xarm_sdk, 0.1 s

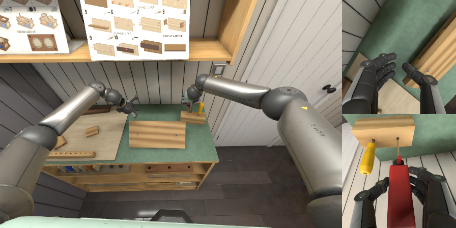R 788 -101 1085, 64 -3 -77, 5 100 0, 35, tips 0 -27 144, 23 29 146, 0 26 146, -23 24 146. L 703 272 1029, 37 -20 -91, -80 -56 -21, 13, tips 0 16 145, 23 -15 146, 0 -15 146, -23 -15 146. Base. Head 2 47. Camera 137 4 1642, 68 3 -73, 4 -100 0
right.set_servo_cartesian([787.9, -100.5, 1084.6, -179.8, 39.6, 177.5])
right.set_gripper_position(239)
right.move_thumb(0.0, -26.7, 144.0)
right.move_index(23.0, 28.7, 146.1)
right.move_middle(0.0, 26.5, 146.3)
right.move_ring(-23.0, 24.3, 146.2)
left.set_servo_cartesian([703.0, 272.2, 1028.9, -167.2, -21.8, -59.6])
left.set_gripper_position(89)
left.move_thumb(0.0, 16.2, 144.7)
left.move_index(23.0, -14.6, 146.4)
left.move_middle(0.0, -14.8, 146.2)
left.move_ring(-23.0, -14.8, 146.5)
base.move(0.0, 0.0, 0.0)
head.move(2.3, 47.0)

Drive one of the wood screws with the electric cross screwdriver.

right.set_servo_cartesian([788.5, -100.7, 1104.5, -179.7, 39.5, 177.5])
right.set_gripper_position(138)
right.move_thumb(0.0, 13.2, 122.6)
right.move_index(23.0, 5.8, 139.5)
right.move_middle(0.0, 2.1, 137.8)
right.move_ring(-23.0, 1.8, 137.8)
left.set_servo_cartesian([703.1, 272.0, 1029.0, -167.1, -21.8, -59.7])
left.set_gripper_position(94)
left.move_thumb(0.0, 16.6, 144.9)
left.move_index(23.0, -14.6, 146.2)
left.move_middle(0.0, -15.1, 146.3)
left.move_ring(-23.0, -14.6, 146.3)
head.move(2.2, 47.0)
